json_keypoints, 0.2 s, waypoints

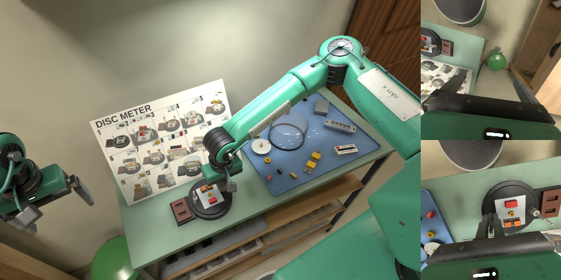R 468 55 51, -1 0 -100, 7 100 0, 12. L 478 443 271, -1 -1 -100, 0 100 -1, 110. Base. Camera 109 242 763, 59 -26 -76, -48 -87 -7
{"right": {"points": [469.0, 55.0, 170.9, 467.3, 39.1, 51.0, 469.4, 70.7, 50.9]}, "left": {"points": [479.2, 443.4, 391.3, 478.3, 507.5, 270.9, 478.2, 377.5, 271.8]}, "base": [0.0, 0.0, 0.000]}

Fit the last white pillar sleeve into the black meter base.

{"right": {"points": [468.8, 55.6, 170.1, 466.7, 32.1, 50.2, 469.9, 78.8, 50.1]}}
